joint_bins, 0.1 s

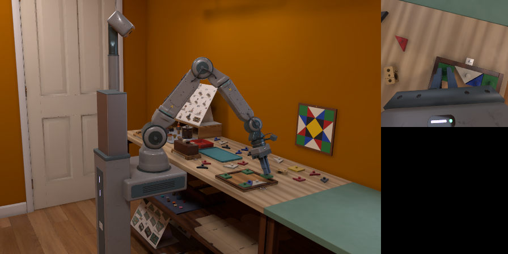R joints 21 30 -15 114 -19 20 -127, 475 -333 57, 13 -37 -92, -94 -35 0, 12. Torso joints 472. Base. Camera -696 -1499 604, 53 82 -21, 85 -53 2

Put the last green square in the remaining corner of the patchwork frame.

127 129 127 128 130 127 127 0 128 128 128 128
